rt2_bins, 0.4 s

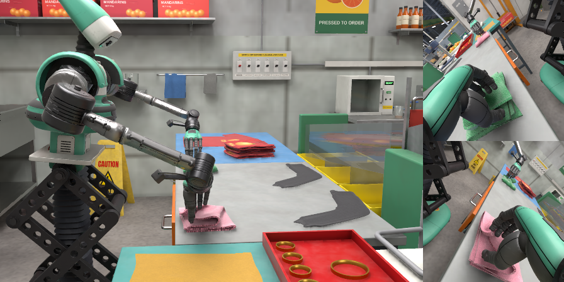R 375 -352 843, -2 29 -96, -5 96 29, 37, tips 15 19 124, 21 73 125, 4 69 125, -13 73 122, -27 73 110. L 386 335 845, -1 -30 -95, 3 95 -30, 40, tips 15 -19 125, 21 -74 125, 5 -74 125, -12 -72 122, -28 -74 109. Base. Camera 349 -1511 1240, 7 98 -17, 100 -7 0

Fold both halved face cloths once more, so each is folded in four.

0 131 118 153 86 128 128 152 128 129 128 128 127 128 128 128 128 128 128 128 128 128 128 132 136 154 171 128 128 153 128 128 128 128 129 129 128 129 128 128 128 128 128 128 128 128 128 128
